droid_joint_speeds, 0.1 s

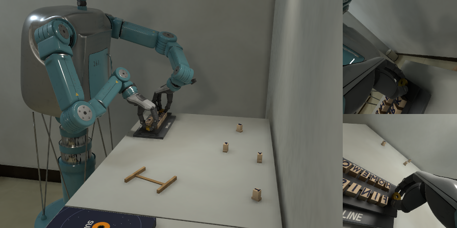R joints 34 26 -68 130 -11 -111 82, 383 -110 46, 9 -3 -100, 95 -31 10, 20, tips 17 29 124, 24 65 125, 6 64 125. L joints 84 14 -102 78 107 -104 -138, 386 115 45, -9 4 -100, 91 -41 -9, 19, tips 15 -30 124, 24 -63 125, 6 -65 125. Torso joints 266. Base. Camera 762 -1433 564, -20 93 -32, 98 21 0

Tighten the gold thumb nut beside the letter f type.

[0.00, 0.03, 0.01, 0.01, 0.03, 0.06, -0.02, 0.95, 0.000, 0.000, 0.000, 0.000, 0.000, 0.000, 0.000, 0.000, 0.000, -0.01, 0.02, 0.01, 0.00, 0.01, 0.01, -0.01, 0.96, 0.005, 0.026, 0.015, 0.005, -0.014, 0.009, 0.000, -0.014, 0.004, 0.000, 0.000, 0.000, 0.00]
